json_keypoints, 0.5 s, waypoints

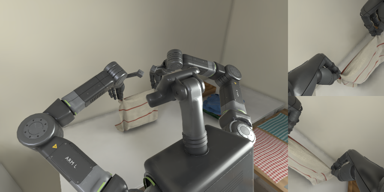R 539 -183 256, 13 0 -99, 99 1 13, 0, tips 16 41 125, 23 53 126, 7 50 126, -13 47 122, -28 49 109. L 554 19 255, 12 -4 -99, -94 32 -13, 0, tips 13 -44 124, 21 -50 126, 5 -51 126, -12 -47 122, -28 -49 109. Base. Camera -106 288 675, 73 -45 -51, -55 -84 -5
{"right": {"points": [523.2, -182.6, 374.6, 528.8, -182.9, 254.3, 548.6, -182.7, 256.9], "thumb": [15.7, 41.4, 124.6], "index": [22.9, 52.7, 126.4], "middle": [7.3, 50.3, 125.9], "ring": [-12.8, 46.9, 121.8], "little": [-28.0, 49.3, 109.3]}, "left": {"points": [540.2, 23.8, 374.1, 545.0, 22.1, 253.8, 563.8, 15.7, 256.3], "thumb": [13.4, -44.2, 123.7], "index": [21.4, -50.1, 125.6], "middle": [4.9, -51.0, 126.4], "ring": [-12.2, -46.9, 121.9], "little": [-27.6, -48.9, 109.1]}, "base": [0.0, 0.0, 0.000]}

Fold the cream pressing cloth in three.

{"right": {"points": [480.8, -178.7, 325.5, 475.7, -179.3, 205.2, 495.9, -179.1, 206.0], "thumb": [19.6, 77.8, 103.7], "index": [18.9, 28.6, 114.8], "middle": [5.2, 39.3, 120.1], "ring": [-12.4, 47.1, 121.7], "little": [-27.7, 49.5, 109.3]}, "left": {"points": [496.7, 24.4, 325.5, 492.3, 26.4, 205.2, 511.2, 19.9, 206.1], "thumb": [19.6, -77.8, 104.5], "index": [18.6, -27.3, 114.0], "middle": [4.9, -39.0, 118.9], "ring": [-12.2, -46.8, 121.9], "little": [-27.7, -49.2, 109.1]}, "base": [0.0, -0.1, 0.000]}
